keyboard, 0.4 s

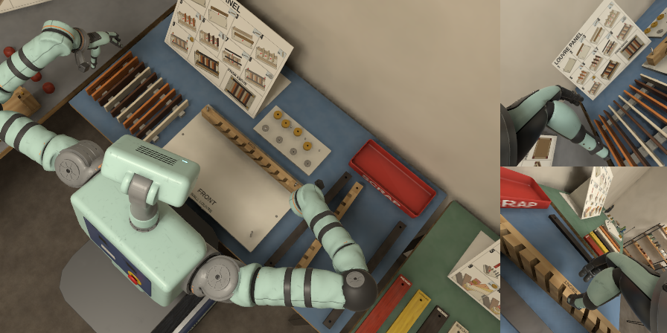R 297 1405 274, 0 100 0, 80 0 -60, 35, tips 13 15 105, 17 63 105, 3 63 105. L -349 1244 749, 0 100 0, -67 0 -74, 81, tips 13 10 103, 18 -89 104, 3 -90 105. Base. Camera 2305, 5 95 32, 100 -5 0

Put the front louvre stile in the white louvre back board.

R> a1 f15 s1
